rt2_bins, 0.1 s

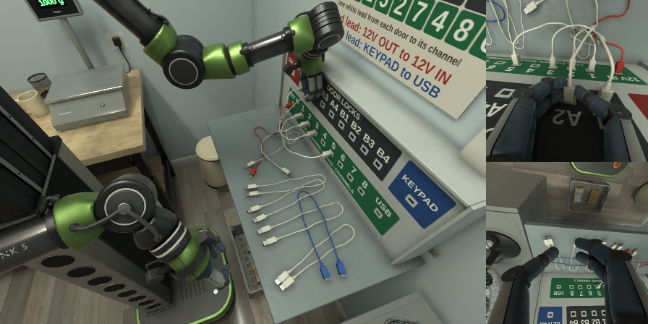R 246 -262 167, 36 8 -93, -21 98 0, 23, tips 0 -21 146, 12 20 147, -12 20 147. L 649 129 213, 13 -8 -99, 4 100 -7, 9, tips 0 17 144, 12 -8 146, -12 -9 146. Base. Camera 267 -428 657, 16 62 -76, 95 -31 -5

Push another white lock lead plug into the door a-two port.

0 128 128 128 128 128 128 208 128 128 128 128 128 128 128 128 128 124 128 128 128 128 128 255 128 128 128 128 128 128 128 128 128 128 128 128
